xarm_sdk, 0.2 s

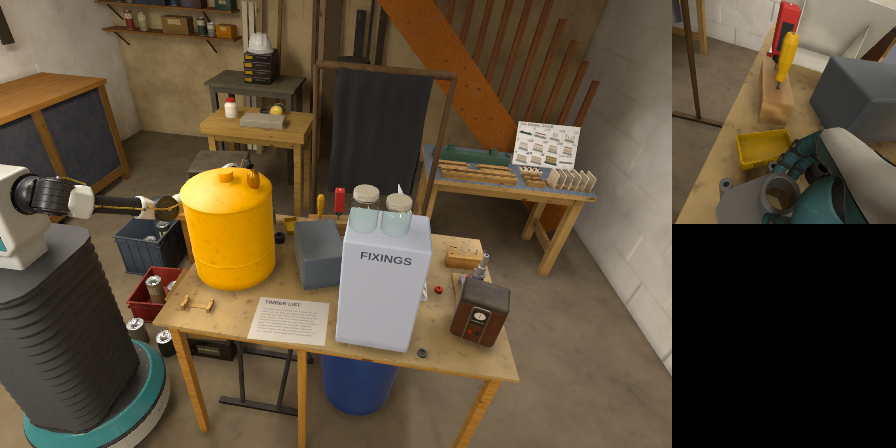R 556 -663 118, 33 -8 -94, -25 -97 0, 34, tips 15 21 124, 25 70 126, 6 71 125, -10 42 56, -22 41 51. Base. Camera -831 -1111 1038, 82 7 -57, 12 -99 5
arm.set_servo_cartesian([555.9, -663.0, 117.6, -179.7, -19.8, -14.5])
arm.set_gripper_position(303)
arm.move_thumb(14.9, 21.5, 124.3)
arm.move_index(24.5, 70.0, 125.6)
arm.move_middle(6.0, 71.4, 125.3)
arm.move_ring(-10.2, 41.6, 56.5)
arm.move_little(-21.6, 41.1, 51.4)
base.move(0.0, 0.0, 0.0)

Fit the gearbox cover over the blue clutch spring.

arm.set_servo_cartesian([563.5, -634.5, 138.3, -180.8, -18.7, -8.6])
arm.set_gripper_position(173)
arm.move_thumb(18.8, 55.8, 112.4)
arm.move_index(21.7, 53.2, 120.6)
arm.move_middle(5.8, 54.5, 119.2)
arm.move_ring(-10.3, 42.7, 55.9)
arm.move_little(-21.4, 41.6, 50.9)
base.move(0.2, 0.0, 0.0)
